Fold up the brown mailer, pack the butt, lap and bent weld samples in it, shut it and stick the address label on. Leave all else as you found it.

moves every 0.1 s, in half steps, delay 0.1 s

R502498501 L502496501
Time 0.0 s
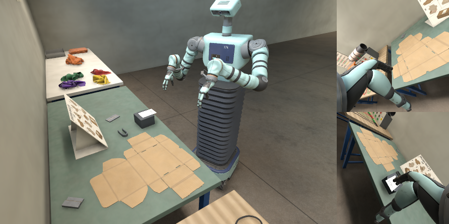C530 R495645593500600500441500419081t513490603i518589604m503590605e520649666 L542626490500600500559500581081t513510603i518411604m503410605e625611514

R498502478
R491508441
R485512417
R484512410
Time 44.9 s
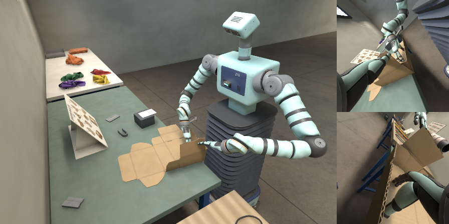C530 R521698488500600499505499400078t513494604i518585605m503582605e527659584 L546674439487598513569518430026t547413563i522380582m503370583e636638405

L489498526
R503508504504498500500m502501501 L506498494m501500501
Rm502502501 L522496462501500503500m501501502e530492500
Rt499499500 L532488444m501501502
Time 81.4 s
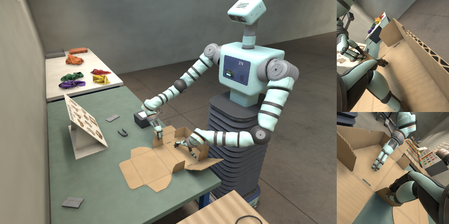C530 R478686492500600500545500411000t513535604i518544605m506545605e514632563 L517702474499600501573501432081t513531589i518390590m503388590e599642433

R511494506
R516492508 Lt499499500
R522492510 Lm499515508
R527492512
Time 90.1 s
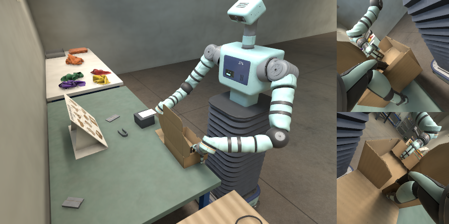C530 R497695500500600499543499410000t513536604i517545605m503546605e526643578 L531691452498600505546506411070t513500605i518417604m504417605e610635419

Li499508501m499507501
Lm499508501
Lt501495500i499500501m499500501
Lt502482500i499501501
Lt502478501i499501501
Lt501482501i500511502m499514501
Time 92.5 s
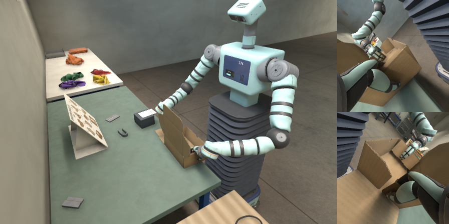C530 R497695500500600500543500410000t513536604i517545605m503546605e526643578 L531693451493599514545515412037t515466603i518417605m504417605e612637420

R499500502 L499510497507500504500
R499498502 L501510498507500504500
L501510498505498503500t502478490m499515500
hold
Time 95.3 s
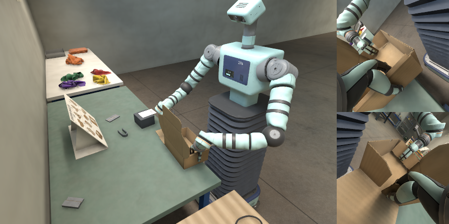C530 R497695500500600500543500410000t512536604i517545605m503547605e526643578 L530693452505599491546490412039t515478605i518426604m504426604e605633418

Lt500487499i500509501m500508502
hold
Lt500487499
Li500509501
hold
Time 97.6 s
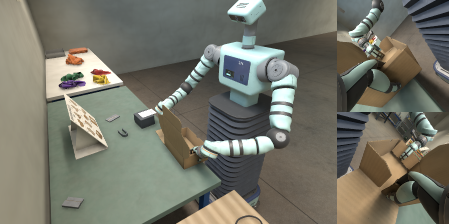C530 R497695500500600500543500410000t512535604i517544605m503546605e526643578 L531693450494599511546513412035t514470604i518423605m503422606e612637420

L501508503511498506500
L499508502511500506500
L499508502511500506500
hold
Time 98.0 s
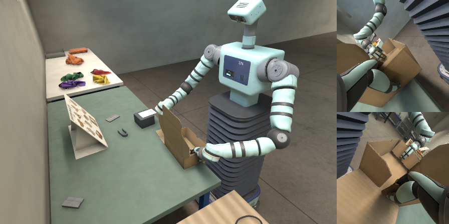C530 R497695500500600500543500410000t512535604i517544605m503546605e526643578 L531694450491598517546519413034t514469604i517423605m503422606e613637421

hold
Lt501488495i500506500m500505499
Lt499512499i500513500m500513499
Lt500511499
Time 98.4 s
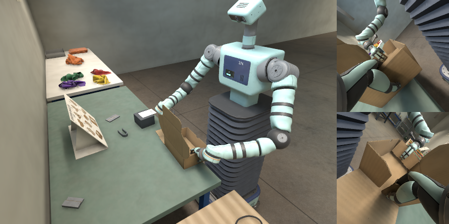C530 R497695500500600500543500410000t512535604i517544605m503546605e526643578 L531694450490598519545521413034t514469604i517423605m503422606e613638421

L501504503502500501500t500512498i500513500
Lt499513499
Lt499506500i500509499m501508499
Lt500498501m501508499
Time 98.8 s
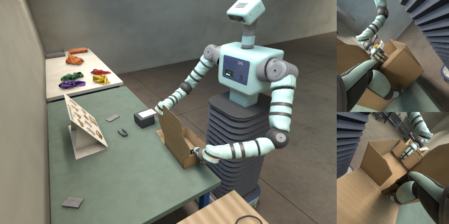C530 R497695500500600500543500410000t512535604i517544605m503547605e526643579 L530694451489597520545523414043t513485603i517430605m503429605e613638422

Lt500493501i500508499m500508499
Lt500493501i500508499m500508499
Rt508525487i499483491m502487493 Lt500495500i500508499m500508499
Lt501492500
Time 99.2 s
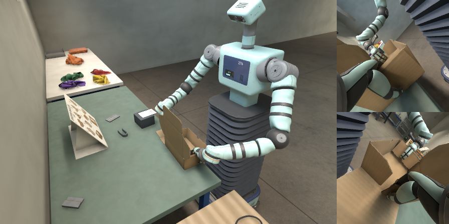C530 R497695500500600500543500410000t512535604i517543605m503547605e526643579 L531694451489597520545523414037t513482604i517432605m503432605e613638422

Rm500485491 Lt501489500m501508499
Ri499484491m497483489 L504502497
L503502499498500499500t501489499
Rt508525487i499484492m500486492 L502502501488500493500
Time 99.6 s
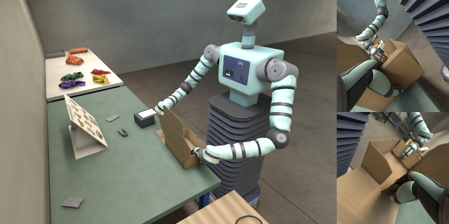C530 R497695500500600500543500410000t512535604i517543604m504547605e526643579 L531694451489597520545523414036t513481605i518433604m504432605e613638421

L501502503477500488500
Rt509526487m501487493 L500502504473500483500
L500504504473500483500
L501504503472500485500
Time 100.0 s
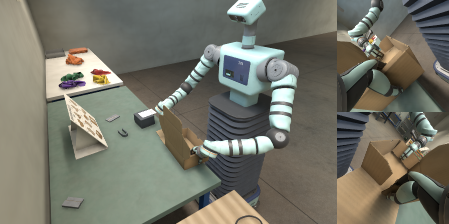C530 R497695500500600500543500410000t511535604i517543604m503547605e526643578 L531694451497600506546507412035t513481606i518434604m504433605e610636419

Rm500486492 L502504501474500486500
L503506499483500489500
L503508499490500493500
hold
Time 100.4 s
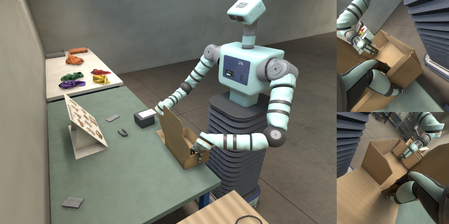C530 R497695500500600500543500410000t512535604i517543605m505547605e526643578 L530693451505599491546490412034t513481606i518434604m504433604e606633418

hold
Lt500490499i500507502m499507501
Lt500484499i501507502m499508502
Li501507501
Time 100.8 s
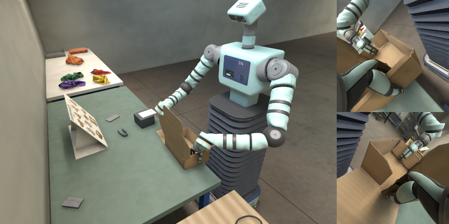C530 R497695500500600500543500410000t512535604i517543605m505547605e526643578 L530693451505599491546490412034t513481606i518434605m503433605e606633418

Lt501483498
Rt510526487m500485492 L502510501t501485497i500509499m500510499
hold
Li500508499m500509499
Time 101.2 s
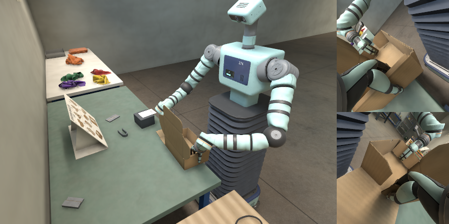C530 R497695500500600500543500410000t512535604i517543605m503547605e526643578 L531693451504600492546491412034t513479607i518433606m503432607e606633418

Rm502488494
hold
L502510501491500495500
Rm500485491
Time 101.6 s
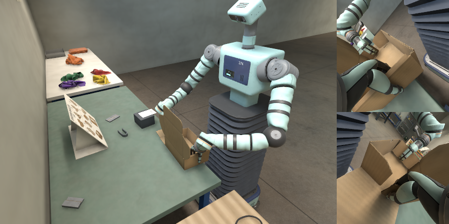C530 R497695500500600500543500410000t512535604i517544605m505547605e526643578 L531693451504600491546490412034t513479607i518434605m503433607e606633418

hold
Lt500486497i499503500m500505499
L502510501497500496500t501475492i499510498m500508497
Rm501486492 L502508501500500500500t503465486i499518497m500513497
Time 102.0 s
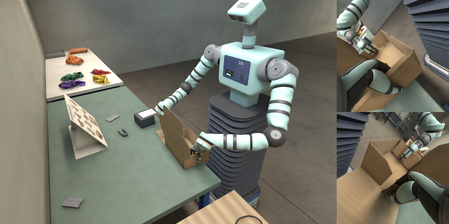C530 R497695500500600500543500410000t512535604i517543605m504547605e526643578 L531693451504600491546490412034t513479606i518433605m504432606e606633418

L502508501502498501500t503462484i500521496m500514497
Rm501487493 L502508501504500502500i500520496
Rm503489494 L502508501505500503500
L502506501507500504500
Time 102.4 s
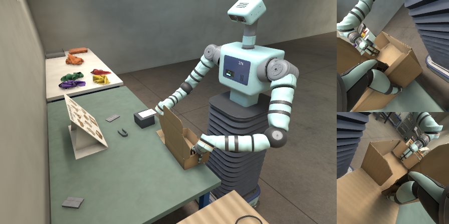C530 R497695500501600500543500410000t511535604i517543605m500547605e526643578 L531694451502600496546496411031t513477606i518434605m503433606e607634418

L502506501507500504500
Rm500485492 L502506501509500505500
Rm499484491 L502506501509500505500
L502506501509500505500
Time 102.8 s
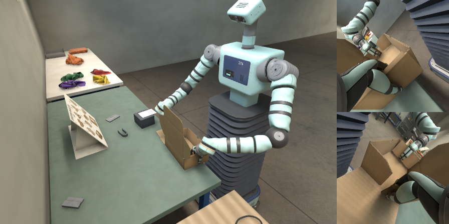C530 R497695500500600500543500410000t513535604i517544605m505547605e526643578 L531694450499600502546503411030t513477606i518434605m503433606e609634418

L502506501511500506500
L501506503511500506500
L501506503511500506500
Rm500486492 L501506503511500506500
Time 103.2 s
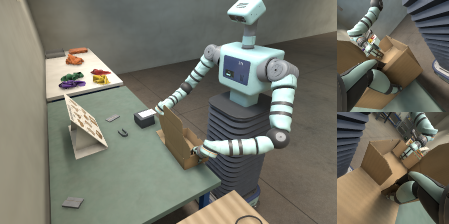C530 R497695500500600500543500410000t513535604i517544605m504546605e526643578 L531694450495599509546510412029t513475606i518433605m503432606e611635419

L501506503511500506500t504467485i499522495m500515495
L501506503512500507500
L501506503512500507500
L501504503511500506500
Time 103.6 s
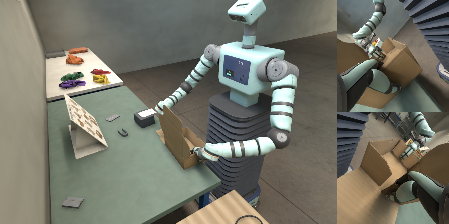C530 R497695500500600500543500410000t513535604i517544605m503546605e526643578 L531694450492598516545518413028t512473605i517433605m503432606e612637420

hold
Lt504470486
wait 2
Lt501488496i500505500m501501499
Lt499513499i501499499m502501497
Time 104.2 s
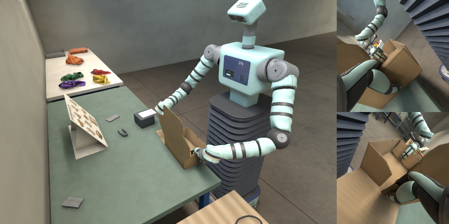C530 R497695500500600500543500410000t513535604i517544605m503546605e526643578 L531694450490598519545521413028t512473605i517433605m503432606e613637420

L500504504t499514499
Lt499516499i501503499m501505498
Lt500506500i501505500m500506499
L503498499502500501500t500496501i500507501m499507501
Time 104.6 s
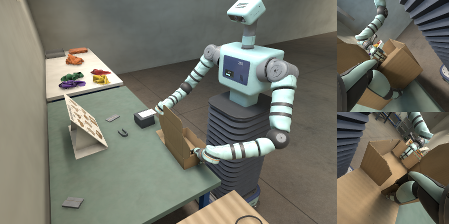C530 R497695500500600500543500410000t513535604i517544605m503546605e526643579 L531694451490598519545522413042t511485604i518431605m504431604e613638421

Lt500492501i499507501m499508502
Li498507501m499507502
L503500499i498505500m499506501
Li498503500m499504500
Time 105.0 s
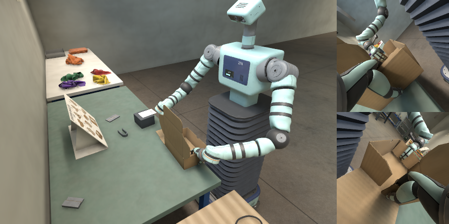C530 R497695500500600500543500410000t513535604i517544605m503546605e526643579 L531694451490597520545523414034t511481605i518434606m503434606e613638421

Li499501499m500502498
Li501497499m501498498
L503502499498500499500i502494498m502496497
L502500501488500493500i504495498m503496497
L499498502477498488500m503499498
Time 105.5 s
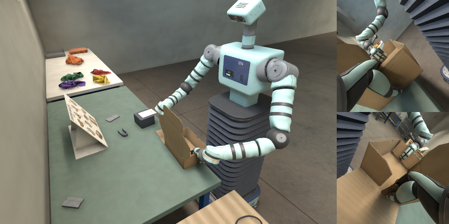C530 R497695500500600500543500410000t513535604i517544605m503546605e526643578 L531695451490597520545522413036t511480605i517431605m503431605e613638421

L498496504472498485500i502502500m501502500
L499496506472500485500i499506502m499506503
L499498506474502486500i497506502m497507503
L498498504475500487500i496506502m496507503
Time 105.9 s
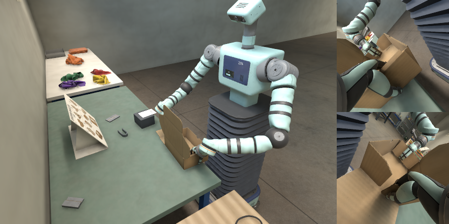C530 R497695500500600500543500410000t513535604i517544605m503546605e526643579 L531695451501600498546498411036t511480605i520431605m505431605e608634418

L499500502484500492500i496507501m496507502
L502500501493500496500t501499500i497506500
L502500501497500496500i498503499m500503499
L501502498t502497500i501499499m503500498
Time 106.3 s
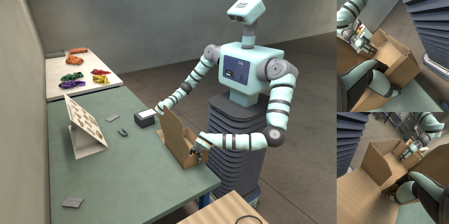C530 R497695500500600500543500410000t513535604i517544605m503546605e526643578 L531694451506599489546487412033t511481605i515435606m501435607e605632418

Lt502496499i504494498m505495497
Li506494498m505494497
Lt500498500i506495498m505496497
hold
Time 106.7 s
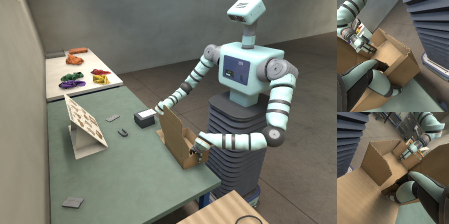C530 R497695500500600500543500410000t513535604i517544605m503546605e526643579 L531694451507599488546487412035t513478604i519430604m505430604e605632418

Lt500495500i497507501m497507502
Lt500488500i497506502m496507503
Li497506502
Lt500487499i498507502
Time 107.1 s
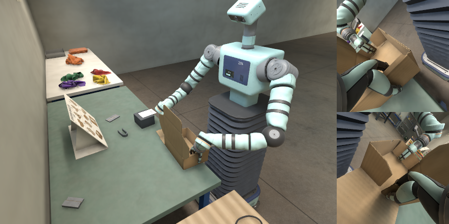C530 R497695500500600500543500410000t513535604i517544605m503546605e526643579 L531694451507599488546486412032t513475605i519431605m505431605e605632418

Lt501482496
Lt502477492i500507501
Ri499484492m501488493 Lt501480493i501507501
Lt500487495i502509501
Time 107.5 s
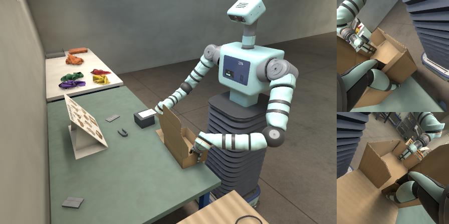C530 R497695500500600500543500410000t514535604i517544605m503545604e526643579 L531695450507599488546486412021t512466605i518433607m504432606e605632418

Rt507526486m501490494
hold
Ri498485492m501491495
Lt497504500
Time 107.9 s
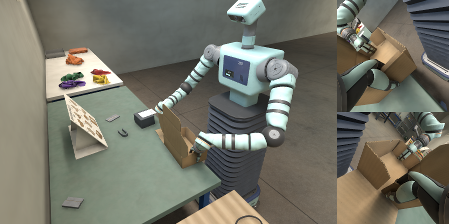C530 R497695500500600500543500410000t514535604i518545605m502545604e526643579 L531695451507599488546486412019t512464604i520433608m504432606e605632418

Lt496509500
Rt506525487i498484492m503492496 Lt501496498i499493499
L503498499504500502500t504482494i498492499m500506498
L504498497506500506500t506472488i498501500m500509497
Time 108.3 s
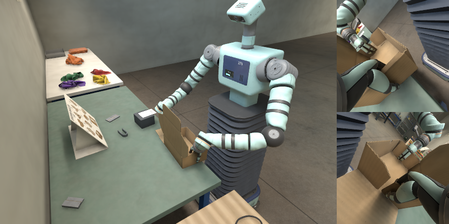C530 R496695500500600500543500410000t514535604i518545605m503545605e526643579 L531695451506599489546487412022t511466604i519429608m504433606e605632418

Ri498483491m501489493 L503498499508500506500t505472486i498508500m500512496
L502496501511500506500t503480489m500514496
Rt504525487i498483492m501491495 L500496500511500506500t503484491i499506500m500515496
Ri497484493m503495498 L500496500509500505500t503484491
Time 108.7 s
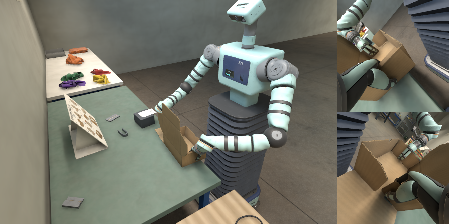C530 R496695500500600500543500410000t516535604i520545605m501543603e526643579 L531695451503600495546495412011t512457601i517433608m504434605e607633418

L502496501509500505500i500504500
Ri497483491m502493496 L503496499511500506500
Ri498481490m501490494 L503496499511500508500t502483491
Rt503524488i498482491 L503496499510500507500
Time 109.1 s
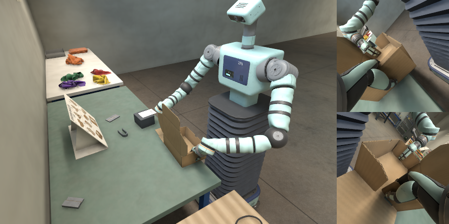C530 R496695500500600500543500410000t516535604i519545605m503544604e526643579 L531695451499600502546502411010t512458602i517434608m504435605e609634418

Ri497484492 L503498499511500506500
Ri498483492m500489494 L502498501511498506500
Ri499481491 L502496501510498507500t502481490i500506498m500518495
Ri499481490m501491494 L503494499511500508500t503476489i500511495m500521494
